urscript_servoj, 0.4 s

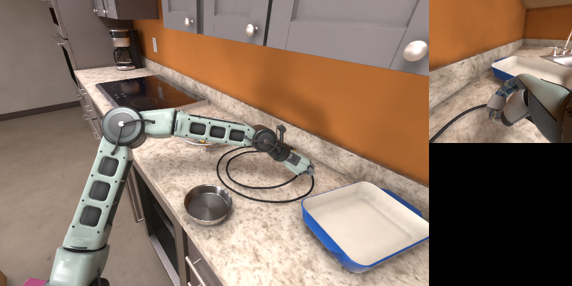R joints 1 42 -74 90 23 25 74, 721 -689 67, 49 -43 -76, -61 -79 6, 27, tips 12 20 104, 20 60 105, 5 59 105, -8 35 48, -18 34 44. Camera 70 -448 550, 84 11 -53, 15 -99 2
servoj([0.0256, 0.7333, -1.2830, 1.5722, 0.3951, 0.4387, 1.2964])
rq_move(169)
set_thumb([0.012, 0.020, 0.104])
set_index([0.020, 0.060, 0.105])
set_middle([0.005, 0.059, 0.105])
set_ring([-0.008, 0.035, 0.048])
set_little([-0.018, 0.034, 0.044])

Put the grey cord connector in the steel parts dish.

servoj([-0.1856, 0.8174, -1.5925, 1.6079, 0.3220, 0.7102, 1.5105])
rq_move(216)
set_thumb([0.015, 0.040, 0.099])
set_index([0.018, 0.050, 0.103])
set_middle([0.005, 0.050, 0.102])
set_ring([-0.008, 0.036, 0.047])
